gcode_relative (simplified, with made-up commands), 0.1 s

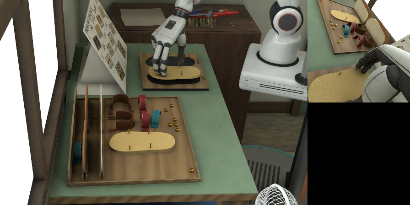R 458 197 68, -5 1 -100, 40 91 -1, 94, tips 22 8 177, 34 125 179, 9 121 178, -14 60 83, -31 58 75. Base. Camera 86 1765 923, 23 -81 -54, -96 -29 4

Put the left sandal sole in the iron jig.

G91 G1 X0.2 Y-0.6 Z-5.5 A0.0 B0.0 C0.0 S78.9
